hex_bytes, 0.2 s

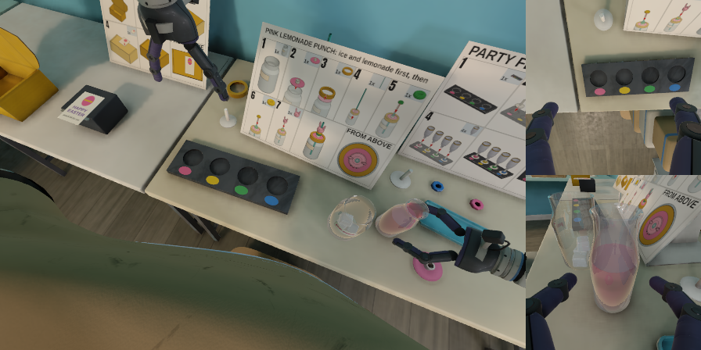R 334 520 146, -75 37 55, 59 0 80, 85, tips 0 -51 146, 0 51 147. L -145 313 368, 0 100 0, 93 0 -37, 126, tips 0 75 146, 0 -74 147. Base. Camera 582, 0 88 47, 100 0 0

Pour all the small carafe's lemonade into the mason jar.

8137FF8A1800800800527800800800800800800800800800800800800000800800800800800800800800800
